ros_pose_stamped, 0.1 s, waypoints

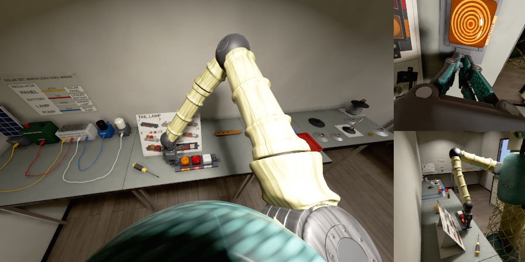R 601 -59 43, 0 0 -100, -93 37 0, 9. Base. Head -22 46. Camera 125 -30 808, 64 -26 -72, -37 -93 0
pose: {position: {x: 0.6010, y: -0.0592, z: 0.0432}, orientation: {x: -0.561, y: 0.828, z: 0.000, w: 0.001}}
gripper: {position: 0.0093}
base: {forward: 0.0000, left: 0.0000, turn_left: 0.000}
head: {pan: -0.383, tilt: 0.804}

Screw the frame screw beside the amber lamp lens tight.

pose: {position: {x: 0.6106, y: -0.0674, z: 0.0432}, orientation: {x: -0.262, y: 0.965, z: -0.003, w: 0.004}}
gripper: {position: 0.0065}
base: {forward: -0.0001, left: 0.0000, turn_left: 0.000}
head: {pan: -0.370, tilt: 0.804}
